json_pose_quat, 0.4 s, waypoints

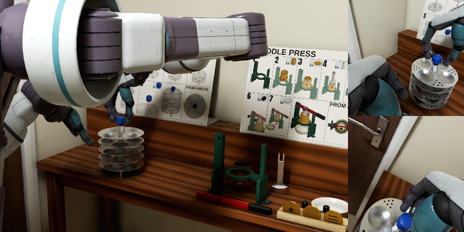R 730 34 199, 0 0 -100, 41 91 0, 38, tips 21 28 153, 34 87 155, 9 87 154. L 554 78 170, 33 -46 -82, -81 -59 0, 18, tips 21 -31 153, 23 -85 155, 9 -54 92. Base. Camera -841 -627 625, 93 28 -24, 29 -96 1
{"right": {"position": [0.730, 0.034, 0.199], "rotation": [0.001, 0.210, 0.978, 0.000], "gripper": 0.038, "thumb": [0.021, 0.028, 0.153], "index": [0.034, 0.087, 0.155], "middle": [0.009, 0.087, 0.154]}, "left": {"position": [0.554, 0.078, 0.170], "rotation": [0.137, 0.851, -0.432, 0.265], "gripper": 0.018, "thumb": [0.021, -0.031, 0.153], "index": [0.023, -0.085, 0.155], "middle": [0.009, -0.054, 0.092]}, "base": [0.000, 0.000, 0.000]}

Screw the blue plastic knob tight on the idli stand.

{"right": {"position": [0.732, 0.033, 0.198], "rotation": [0.000, -0.068, 0.998, 0.001], "middle": [0.009, 0.088, 0.154]}, "left": {"position": [0.554, 0.079, 0.169], "index": [0.023, -0.086, 0.154], "middle": [0.009, -0.054, 0.093]}}
